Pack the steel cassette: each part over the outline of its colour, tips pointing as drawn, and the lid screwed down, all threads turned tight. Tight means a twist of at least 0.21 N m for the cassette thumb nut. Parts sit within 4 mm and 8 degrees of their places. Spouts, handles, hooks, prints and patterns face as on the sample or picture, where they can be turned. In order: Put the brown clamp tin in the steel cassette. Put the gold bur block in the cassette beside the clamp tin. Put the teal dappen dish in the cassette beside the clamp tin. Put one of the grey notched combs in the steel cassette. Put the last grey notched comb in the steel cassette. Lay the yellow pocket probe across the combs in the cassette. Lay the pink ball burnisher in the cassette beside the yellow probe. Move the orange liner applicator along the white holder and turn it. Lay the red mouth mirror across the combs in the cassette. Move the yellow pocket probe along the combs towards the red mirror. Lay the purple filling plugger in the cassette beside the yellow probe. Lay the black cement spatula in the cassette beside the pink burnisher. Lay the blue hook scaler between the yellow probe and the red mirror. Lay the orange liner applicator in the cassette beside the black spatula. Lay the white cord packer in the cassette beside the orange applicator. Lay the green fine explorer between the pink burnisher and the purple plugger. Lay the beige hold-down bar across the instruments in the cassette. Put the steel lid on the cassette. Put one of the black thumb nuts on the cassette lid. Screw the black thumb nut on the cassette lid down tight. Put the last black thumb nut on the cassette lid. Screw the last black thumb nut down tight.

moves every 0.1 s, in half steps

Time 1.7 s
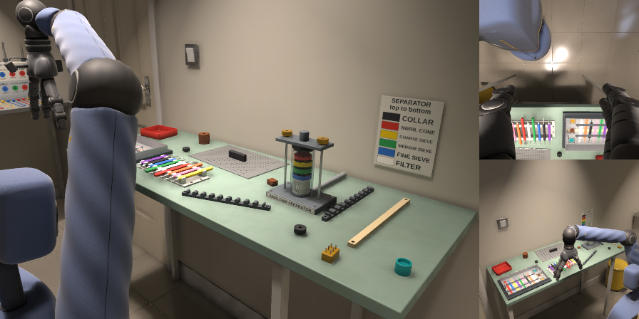C518 R369548500500600500433500574152t500408677i515590678m485590678e443518411

R498498498
R498494498
R500486498e502488500
R500476498e500474500
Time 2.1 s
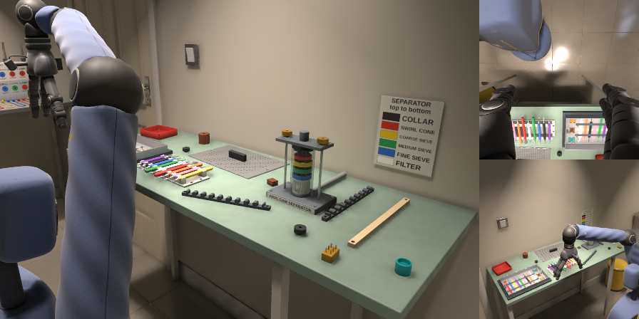C518 R369546500500600500433500574152t500408677i515590678m485590678e443517411

R498462498e500462500
R498454498e500460502
R500444498e505460506
R500446498e505460506
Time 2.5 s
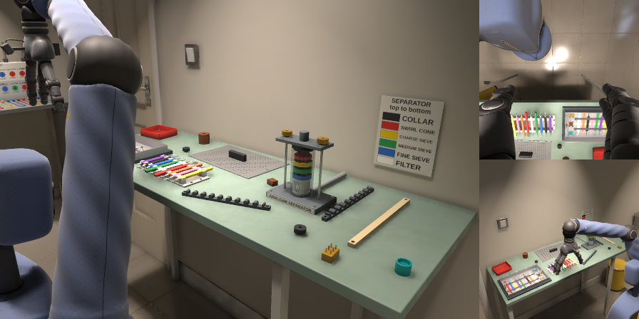C518 R369536500500600500433500574152t500408677i515590678m485590678e443509411

R498454500e500458504
R498458498e500458500
R498458498e500460500
R498458498e500460502
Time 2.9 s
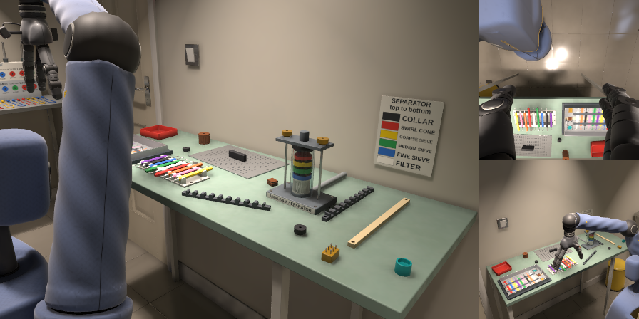C518 R369528500500600500433500574152t500408677i515590678m485590678e443500411

R498458498e500458502
R500458498e502458500
R500456498e502460502
R498456498e500460502
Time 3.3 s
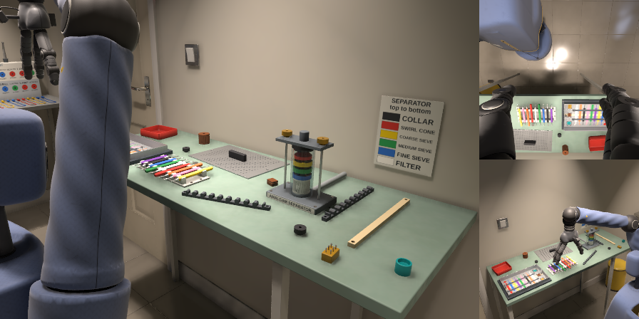C518 R369518500500600500433500574152t500408677i515590678m485590678e443491411

R498460498e500458500
R498460498e500458500
R498456498e502458502
R498456498e500458502
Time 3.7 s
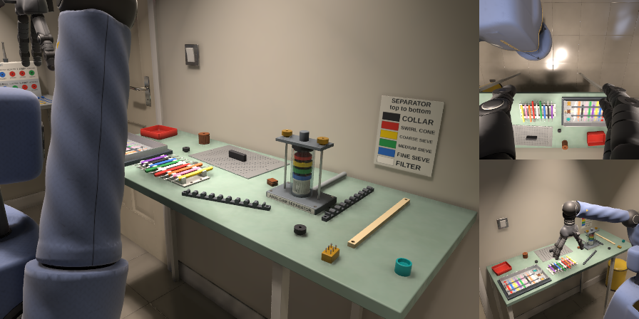C518 R369509500500600500433500574152t500408677i515590678m485590678e443482411

R500460498e500458500
R500466498e500458496
R498476498e500466496
hold
